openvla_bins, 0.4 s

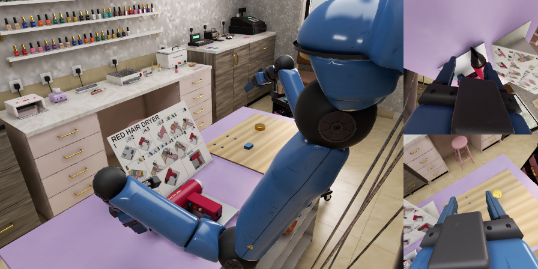R 237 -214 1342, -37 25 90, 88 -23 42, 68. L -181 237 848, 12 57 81, -32 -75 58, 67. Base. Camera 730, -4 -89 -46

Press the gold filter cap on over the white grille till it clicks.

163 142 215 117 154 133 184 111 148 90 89 131 231 181 128 128 128
